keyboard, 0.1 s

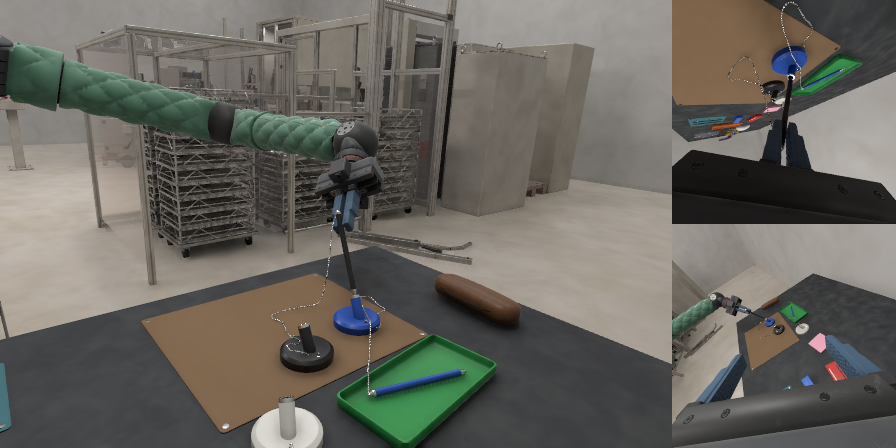R -358 21 235, 81 42 42, 36 20 -91, 110. L 19 192 661, -11 52 -85, 84 -41 -36, 8. Camera 333, 1 28 96, 100 -4 0

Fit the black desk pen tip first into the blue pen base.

L> d1 f2 s1 x8
